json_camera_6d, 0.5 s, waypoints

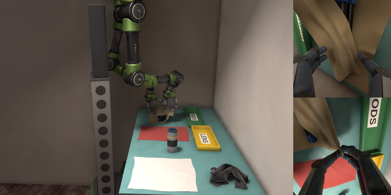R 186 84 1770, 23 93 27, 97 -20 -12, 0, tips 0 -7 146, 12 5 147, -12 4 148. L 90 93 1940, 50 83 22, -86 47 19, 76, tips 0 47 146, 12 -46 147, -12 -46 147. Base. Camera 1491, -1 -96 -28
{"right": {"position": [0.186, 0.084, 1.770], "rotation": [0.056, -0.294, 0.954, 0.972, -0.203, -0.119], "gripper": 0.000, "thumb": [0.000, -0.007, 0.146], "index": [0.012, 0.005, 0.147], "middle": [-0.012, 0.004, 0.148]}, "left": {"position": [0.090, 0.093, 1.940], "rotation": [-0.055, 0.287, -0.956, -0.862, 0.470, 0.191], "gripper": 0.076, "thumb": [0.000, 0.047, 0.146], "index": [0.012, -0.046, 0.147], "middle": [-0.012, -0.046, 0.147]}, "base": [0.000, 0.000, 0.000]}

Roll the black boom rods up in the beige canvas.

{"right": {"position": [0.183, 0.086, 1.770], "rotation": [0.056, -0.294, 0.954, 0.972, -0.202, -0.119], "gripper": 0.000, "thumb": [0.000, 0.019, 0.131], "index": [0.012, -0.014, 0.136], "middle": [-0.012, -0.018, 0.136]}, "left": {"position": [0.103, 0.098, 1.940], "rotation": [-0.051, 0.287, -0.957, -0.862, 0.471, 0.187], "gripper": 0.076, "thumb": [0.000, 0.047, 0.146], "index": [0.012, -0.045, 0.147], "middle": [-0.012, -0.046, 0.147]}, "base": [0.000, 0.000, 0.000]}
